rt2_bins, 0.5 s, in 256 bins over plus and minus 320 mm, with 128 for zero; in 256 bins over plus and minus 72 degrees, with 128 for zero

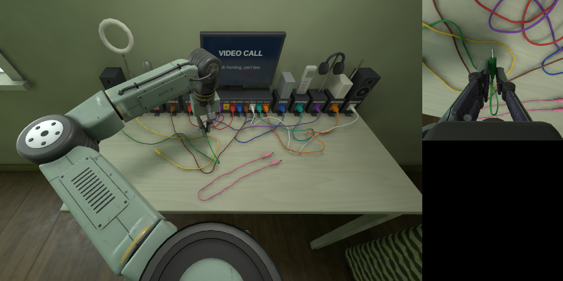R 697 23 92, 3 2 -100, 30 -95 -1, 11. Base. Head 0 50. Camera 233 0 572, 65 0 -76, 0 -100 0

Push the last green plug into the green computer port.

0 175 116 119 128 128 100 238 128 128 128 128 128
